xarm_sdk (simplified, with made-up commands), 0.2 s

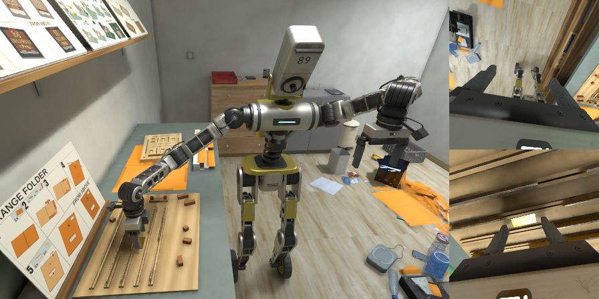R 377 -601 882, 0 0 -100, -100 2 0, 68. L 464 155 1226, 0 0 -100, 0 -100 0, 110. Base. Camera 1037 -364 1603, -87 10 -48, 10 99 2
right.set_servo_cartesian([377.1, -601.1, 882.2, 180.0, 0.0, -91.3])
right.set_gripper_position(525)
left.set_servo_cartesian([464.2, 155.4, 1225.8, 180.0, 0.0, 0.1])
left.set_gripper_position(850)
base.move(0.0, 0.0, 0.0)

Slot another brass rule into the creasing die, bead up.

right.set_servo_cartesian([377.1, -601.1, 867.2, 180.0, -0.1, -91.1])
left.set_servo_cartesian([464.0, 155.4, 1226.1, 180.0, 0.0, 0.1])
base.move(0.1, 0.0, 0.0)
